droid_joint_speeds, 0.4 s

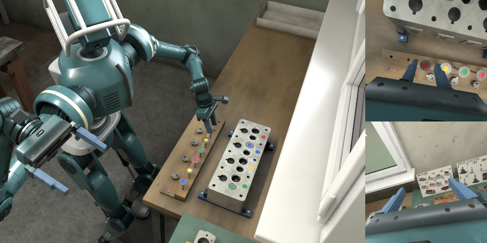R joints 15 80 58 121 -98 92 25, 344 -451 588, 96 -5 -27, -6 -100 -2, 110. L joints 40 51 -52 126 -132 93 57, 415 210 115, 32 -1 -95, -3 -100 0, 43. Torso joints 429. Base. Camera 688 -745 1142, -28 64 -71, 91 42 2

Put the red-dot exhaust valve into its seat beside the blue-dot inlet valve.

[0.00, 0.00, 0.00, 0.00, 0.00, 0.00, 0.00, 0.00, -0.02, -0.02, -0.03, -0.04, -0.02, -0.02, -0.01, 0.64, 0.000, 0.000, 0.000, 0.000]
